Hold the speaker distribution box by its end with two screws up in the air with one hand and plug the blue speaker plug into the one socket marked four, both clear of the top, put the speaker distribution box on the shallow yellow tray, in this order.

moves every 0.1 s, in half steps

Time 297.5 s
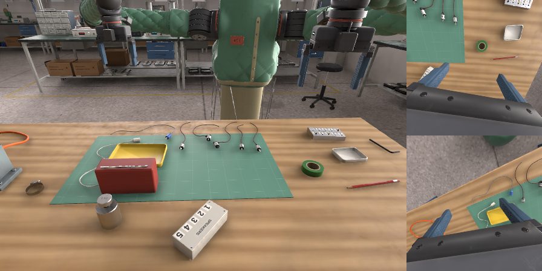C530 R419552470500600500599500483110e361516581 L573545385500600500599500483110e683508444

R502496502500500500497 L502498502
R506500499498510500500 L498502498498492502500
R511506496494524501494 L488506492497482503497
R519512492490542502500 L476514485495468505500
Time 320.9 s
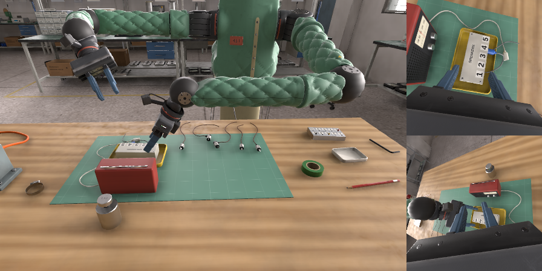C530 R432558403547567442412534467034e363519554 L453604409442582501503500600068e610556428

L500544502500498500500
L503536503
L500518502
hold
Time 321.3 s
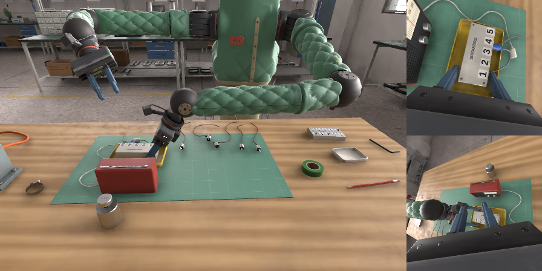C530 R432558403547567442412534467034e363519555 L453610409443582501502500600068e610561429

hold
L502496502498500500460
L502496502498500500460
L502496502500500500460
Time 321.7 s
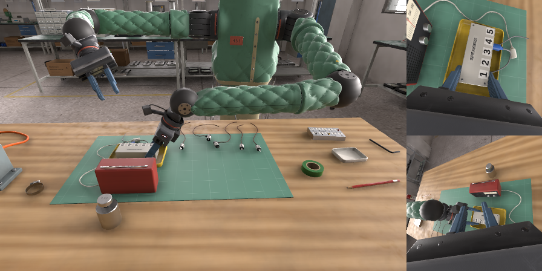C530 R432558403547567442412534467034e363519554 L453610409443582501502500600056e610560429

L502496502500500500490
L502496502500500500490
L502496502500500502490
hold
hold
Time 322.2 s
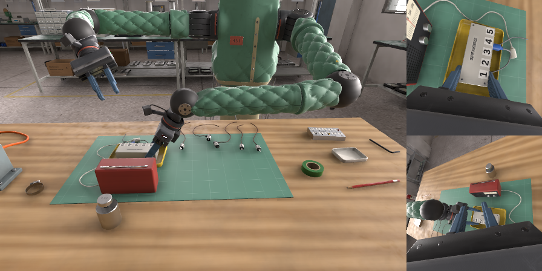C530 R432558403547567442412534467034e363519554 L453610409442582501502500600056e610561429

hold
hold
L503468503
L504438509
L506410529
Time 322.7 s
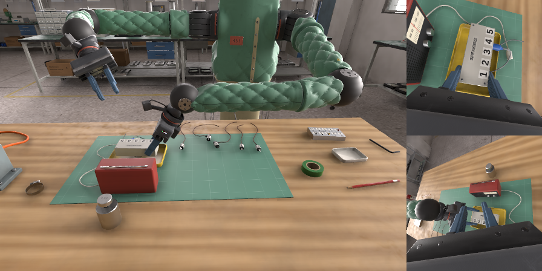C530 R432558403547567442412534467034e363519554 L453607409442582501502500600056e610558429

L512400555
L516408584
L520428602
L520438612e505470495
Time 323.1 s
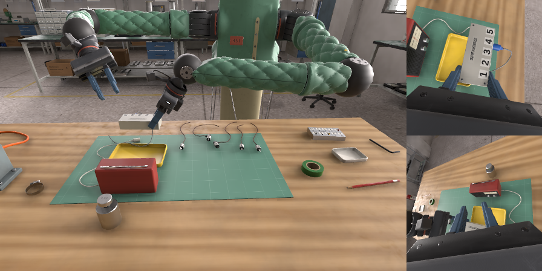C530 R432558403547567442412534467034e363519555 L456587425442582501502501600056e614549427

L521444606
L518456584
L512470557
L506482529
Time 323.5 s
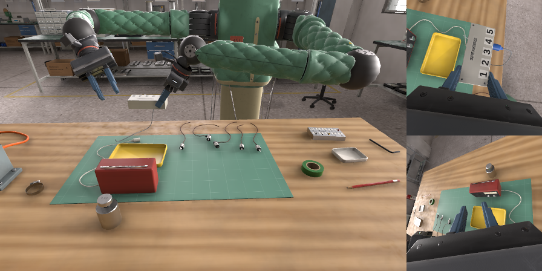C530 R432558403547567442412534467034e363519554 L459579441442582501502500600056e615544426

hold
L502496502500500500500
hold
hold
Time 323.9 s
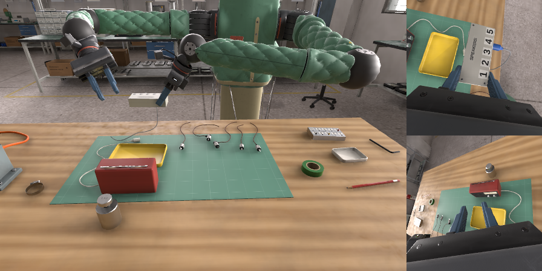C530 R432558403547567442412534467034e363519554 L459578443443582501502500600056e615543426

hold
hold
hold
hold
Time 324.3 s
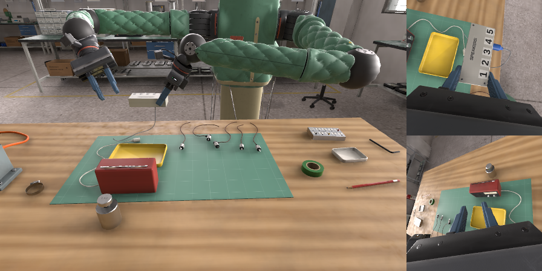C530 R432558403547567442412534467034e363519554 L459578444443582501502500600056e615543426

hold
hold
hold
hold
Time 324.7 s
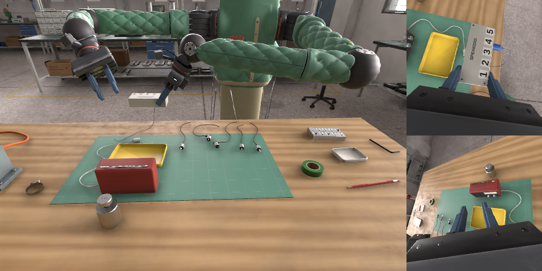C530 R432558403547567442412534467034e363519554 L459578443443582501502500600056e615543426

hold
hold
hold
hold
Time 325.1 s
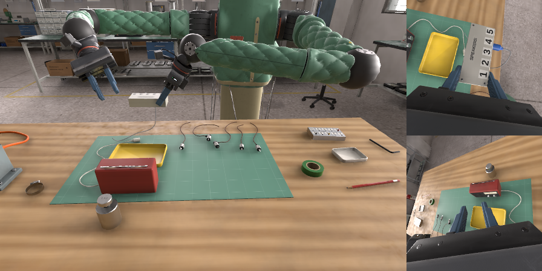C530 R432558403547567442412534467034e363519554 L459578444443582501502500600056e615543426

hold
hold
L499520486
L497546468
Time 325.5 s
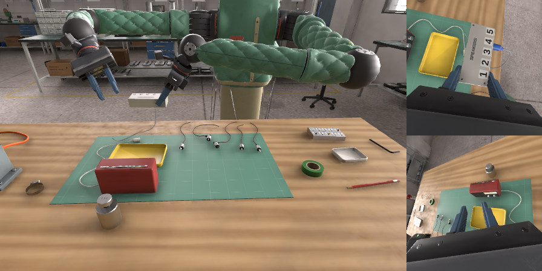C530 R432558403547567442412534467034e363519554 L459579442443582501502500600056e615544426

L494570446498502502500
L491580430
L488574417
L486554409498500500500
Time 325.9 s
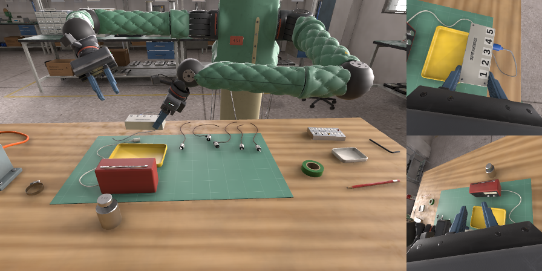C530 R432558403547567442412534467034e363519554 L456595428442582502503500600056e615553428

L486538405
L485530413
L491530441
L497536466
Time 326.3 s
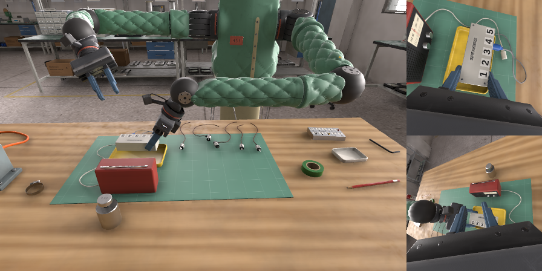C530 R432558403547567442412534467034e363519554 L453604410443582501503501600056e610557429

L499536488
L502528498
L502512502
hold
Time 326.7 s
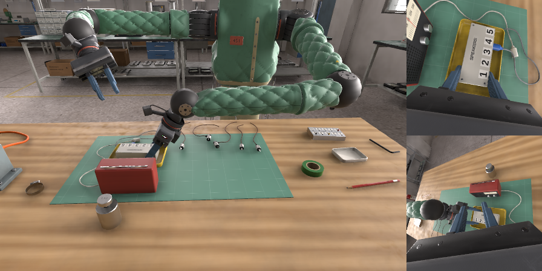C530 R432558403547567442412534467034e363519554 L453611408442582501503501600056e610561430

hold
hold
L501496504500500500512
hold
L502496502
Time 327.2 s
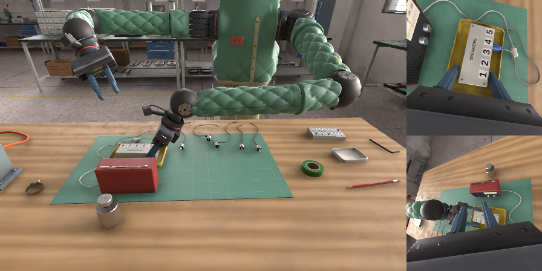C530 R432558403547567442412534467034e363519554 L453611409443582501503501600068e610561429

hold
L502480502e489492498
L502452502
L513420501
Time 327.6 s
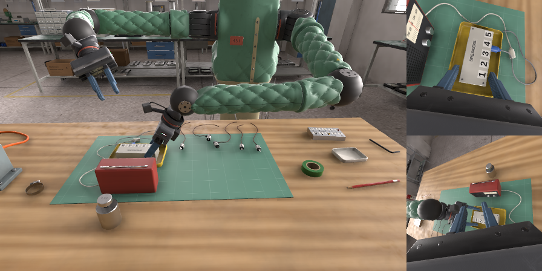C530 R432558403547567442412534467034e363519554 L453607409443582501503501600068e610558429

L533396501
L545400500
L543424501
L529454502
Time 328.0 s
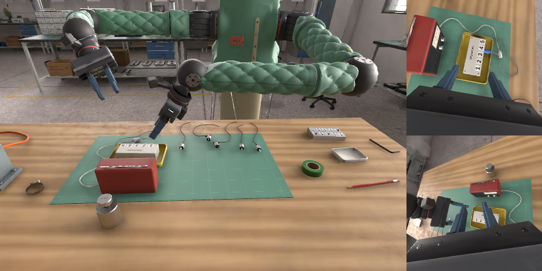C530 R432558403547567442412534467034e363519555 L460588409442582501503502600068e617549427

L513478501
hold
hold
hold
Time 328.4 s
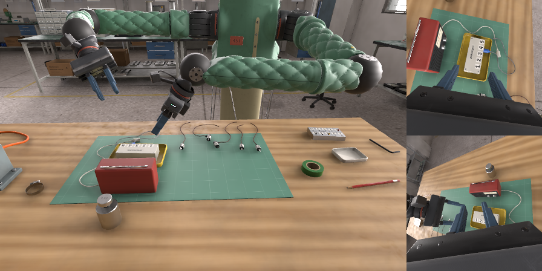C530 R432558403547567442412534467034e363519554 L461586408443582501503501600068e619548427

hold
hold
hold
hold
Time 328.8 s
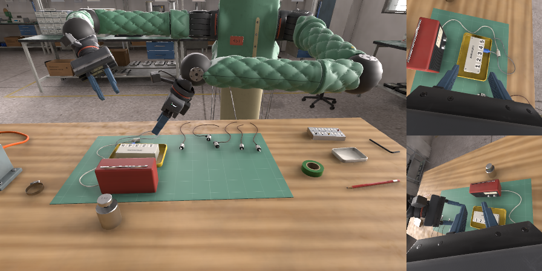C530 R432558403547567442412534467034e363519554 L462586408443582501503501600068e619548427

hold
hold
hold
hold
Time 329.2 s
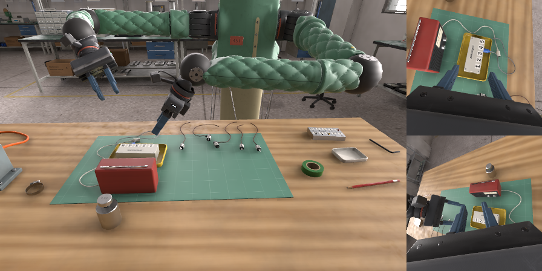C530 R432558403547567442412534467034e363519554 L462586408443582501503501600068e619548427

hold
hold
hold
hold
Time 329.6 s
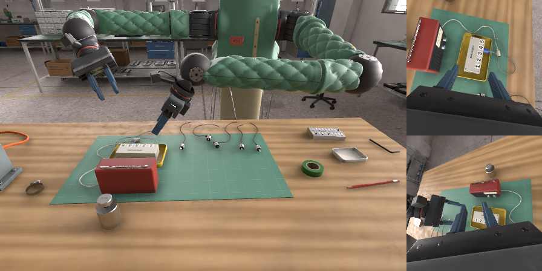C530 R432558403547567442412534467034e363519554 L462586409443582501503501600068e619548427

done
